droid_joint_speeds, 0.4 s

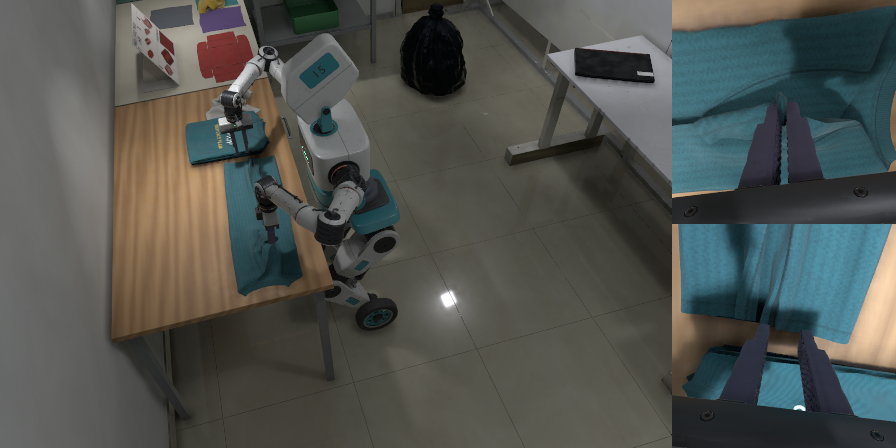R joints 129 65 -117 122 -72 90 -34, 366 -284 84, 1 0 -100, 100 -4 1, 30. L joints 133 58 -119 130 108 -81 64, 350 230 82, 8 0 -100, 3 100 0, 7. Torso joints 227. Base. Camera 408 1516 1580, -15 -64 -75, -96 28 -5

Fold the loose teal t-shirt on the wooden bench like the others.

[0.00, 0.00, 0.00, 0.00, 0.00, 0.00, 0.00, 0.77, -0.01, 0.02, 0.01, 0.00, -0.01, 0.01, -0.01, 0.95, 0.001, 0.000, 0.000, 0.000]
